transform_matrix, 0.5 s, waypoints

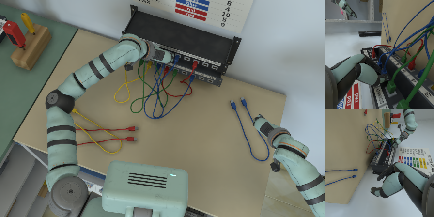R 527 -265 245, 63 -24 -74, 35 94 0, 14, tips 13 21 104, 13 58 105, 5 36 62. L 690 132 207, 69 -1 -72, 3 100 1, 2, tips 18 -30 103, 13 -51 105, 6 -38 53. Base. Camera 21 -52 1219, 41 11 -91, 33 -94 3
right matrix: -0.694 0.351 0.629 0.527 0.260 0.936 -0.235 -0.265 -0.672 0.000 -0.741 0.245; gripper: 0.014; thumb: 0.013 0.021 0.104; index: 0.013 0.058 0.105; middle: 0.005 0.036 0.062
left matrix: -0.724 0.029 0.689 0.690 0.026 1.000 -0.015 0.132 -0.689 0.007 -0.724 0.207; gripper: 0.002; thumb: 0.018 -0.030 0.103; index: 0.013 -0.051 0.105; middle: 0.006 -0.038 0.053
base: 0.000 0.000 0.000

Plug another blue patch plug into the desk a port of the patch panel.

right matrix: -0.694 0.351 0.628 0.529 0.260 0.936 -0.235 -0.264 -0.671 0.000 -0.742 0.245; thumb: 0.012 0.021 0.104
left matrix: -0.721 0.022 0.692 0.693 0.021 1.000 -0.010 0.131 -0.692 0.007 -0.722 0.205; gripper: 0.000; thumb: 0.017 -0.030 0.103; index: 0.013 -0.050 0.105
